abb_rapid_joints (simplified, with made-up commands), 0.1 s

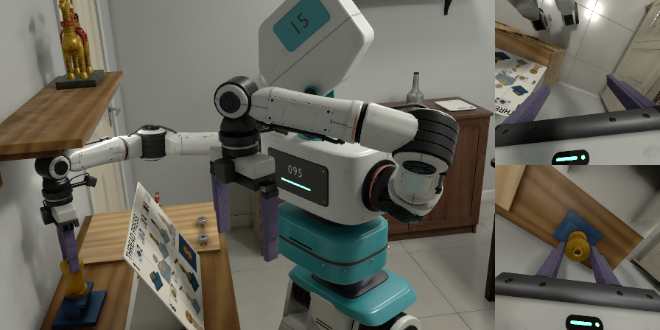R joints 94 42 -88 60 90 -96 23, 584 -362 148, 0 0 -100, 9 100 0, 55. L joints 138 33 -107 92 -50 100 -124, 411 159 359, 0 0 -100, 0 100 0, 128. Torso joints 372. Base. Camera 892 840 810, -55 -76 -35, -80 60 -6
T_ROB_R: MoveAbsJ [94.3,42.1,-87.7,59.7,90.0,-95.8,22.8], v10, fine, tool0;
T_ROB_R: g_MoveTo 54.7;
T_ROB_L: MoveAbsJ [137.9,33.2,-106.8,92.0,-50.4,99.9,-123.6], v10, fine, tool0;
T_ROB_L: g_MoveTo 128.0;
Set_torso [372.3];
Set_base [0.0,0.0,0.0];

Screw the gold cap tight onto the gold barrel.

T_ROB_R: MoveAbsJ [93.8,42.0,-86.9,59.9,89.4,-96.1,50.0], v40, fine, tool0;
T_ROB_R: g_MoveTo 44.6;
T_ROB_L: MoveAbsJ [137.9,33.3,-106.9,92.2,-50.5,99.8,-123.6], v10, fine, tool0;
Set_torso [373.2];
Set_base [-0.2,0.0,0.0];
